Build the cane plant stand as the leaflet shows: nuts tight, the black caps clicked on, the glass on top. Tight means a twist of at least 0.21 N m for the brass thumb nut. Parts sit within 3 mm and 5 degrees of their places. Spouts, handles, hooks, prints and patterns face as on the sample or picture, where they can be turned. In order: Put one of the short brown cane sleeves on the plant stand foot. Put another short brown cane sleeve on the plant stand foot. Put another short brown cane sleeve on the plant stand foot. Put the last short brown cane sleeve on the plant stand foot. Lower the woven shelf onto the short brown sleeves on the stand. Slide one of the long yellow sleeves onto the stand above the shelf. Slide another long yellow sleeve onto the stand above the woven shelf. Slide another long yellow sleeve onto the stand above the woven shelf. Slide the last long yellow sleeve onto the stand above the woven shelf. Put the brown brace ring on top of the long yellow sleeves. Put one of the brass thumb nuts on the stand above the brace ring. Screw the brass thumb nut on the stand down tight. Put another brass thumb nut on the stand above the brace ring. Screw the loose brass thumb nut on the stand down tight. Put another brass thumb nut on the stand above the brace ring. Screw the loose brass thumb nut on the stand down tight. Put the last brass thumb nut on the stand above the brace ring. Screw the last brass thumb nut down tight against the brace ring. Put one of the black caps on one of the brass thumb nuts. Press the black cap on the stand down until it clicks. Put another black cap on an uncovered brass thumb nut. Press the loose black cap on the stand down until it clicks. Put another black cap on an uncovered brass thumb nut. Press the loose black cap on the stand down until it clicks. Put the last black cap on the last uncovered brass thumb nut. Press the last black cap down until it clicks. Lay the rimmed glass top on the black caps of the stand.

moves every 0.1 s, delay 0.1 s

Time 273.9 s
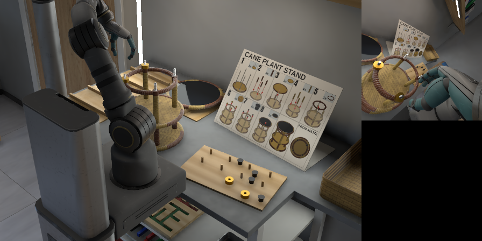C532 R455663619498600498595501467042t512512604i518567606m504567605e442620549

R520490497493489509500e509495496
R525489495492485511500e512493495
R530487494491482513500e516491493
R535486492491479515500e519490492
R539485489490476517500e522489491
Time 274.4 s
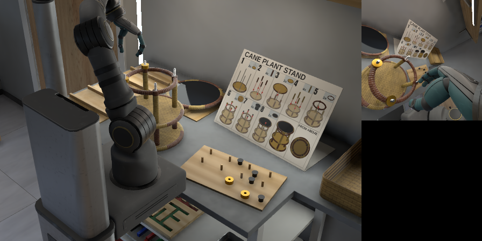C532 R463658617486598487598512485042t512512604i518567606m504567605e446617547

R544485487490472518500e524489490
R548486483490469520500e527489488
R553488480491466521500e530489487
R558491476492463522500e532489486
R561494472494461523500e534490485
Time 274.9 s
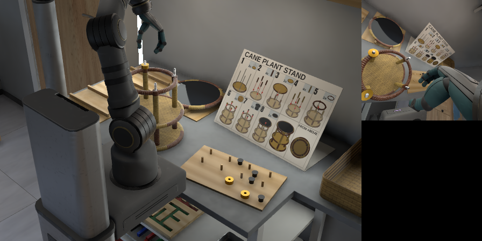C532 R480653611471589466591537520042t512512604i518567606m504567605e457613542

R564498469496458523500e536492484
R566503466498456523500e538494483
R567509463500454522500e539496482
R567516460503453522500e540498481
R566522458506452521500e540500481
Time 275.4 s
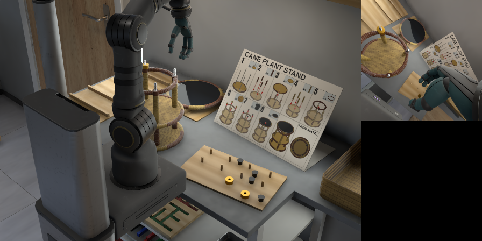C532 R504654597471579446553560560042t512512604i518567606m504567605e471610536

R564529456509452520500e540502481
R561535455511452519500e539504481
R557541455514452517500e538506481
R552546456516453516500e538508481
R547550458518455514500e536510482
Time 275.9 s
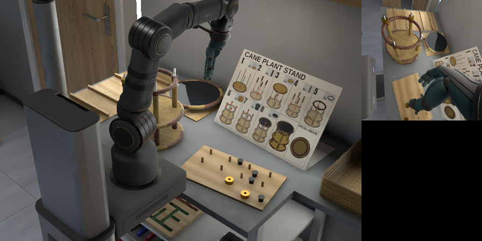C532 R527667581485581444492556583042t512512604i518567606m504567605e485612528

R541552460520457512500e535512482
R534554462521460511500e532513483
R528555464522462509500e530514484
R522554467522465507500e527514485
R516553470521468506500e525514486
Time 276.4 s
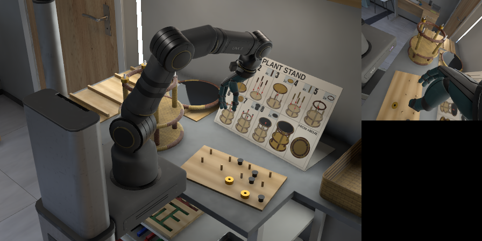C532 R539685568496592461446531578042t512512604i518567606m504567605e496616523

R511550473520472505500e523514487
R507546476519475504500e520513488
R504541479518478503500e517513490
R502536482517481502500e515511491
R500531486514484501500e512510492
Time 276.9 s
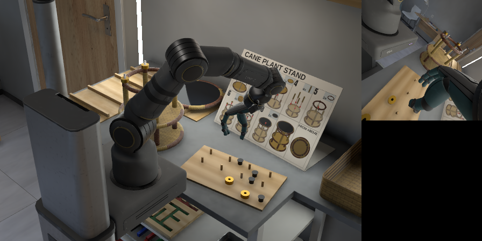C532 R543704559500599485421509560042t512512604i518567606m504567605e505621518

R499526489512487501500e510508494
R499520491509490500500e508507495
R499514494507493500500e505505497
R499508497504496500500
hold
